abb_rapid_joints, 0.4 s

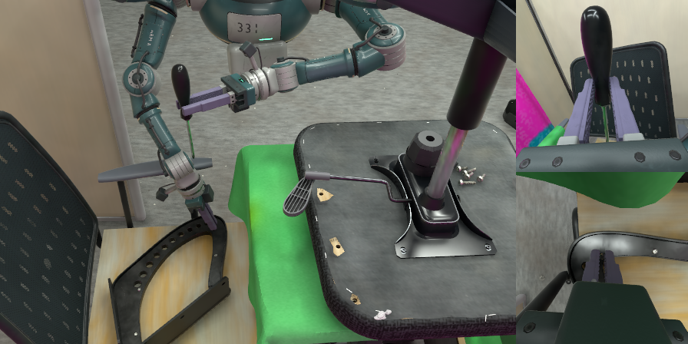R joints 46 23 -89 55 82 -44 -62, 330 -101 508, 0 31 -95, 100 0 0, 7. L joints 90 26 -105 112 -33 -30 -71, 399 -128 964, 50 -86 1, -85 -50 -18, 21. Torso joints 406. Camera 1210 28 1623, -70 -1 -72, -3 100 2
T_ROB_R: MoveAbsJ [45.6,22.9,-89.4,55.2,81.6,-43.6,-61.7], vmax, fine, tool0;
T_ROB_R: g_MoveTo 6.9;
T_ROB_L: MoveAbsJ [89.5,26.0,-105.0,111.9,-32.8,-30.4,-70.6], vmax, fine, tool0;
T_ROB_L: g_MoveTo 21.1;
Set_torso [405.8];

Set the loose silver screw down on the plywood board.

T_ROB_R: MoveAbsJ [47.5,26.3,-89.9,62.5,79.3,-45.4,-56.5], vmax, fine, tool0;
T_ROB_R: g_MoveTo 0.0;
T_ROB_L: g_MoveTo 0.1;
